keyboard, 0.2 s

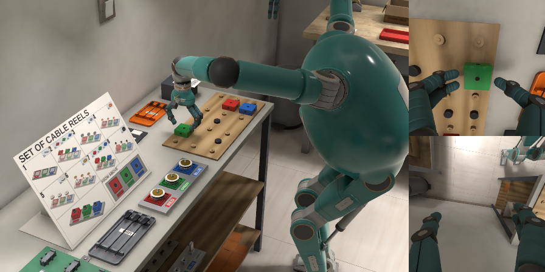R 309 784 2312, 0 100 0, -25 0 -97, 126, tips 0 -75 146, 12 74 147, -12 74 147. L -73 1012 1713, 0 100 -1, -90 0 44, 59, tips 0 39 137, 12 -38 138, -12 -38 139. Base. Camera 1058, 0 53 85, 100 0 0

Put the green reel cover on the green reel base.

L> d1 f1 w5
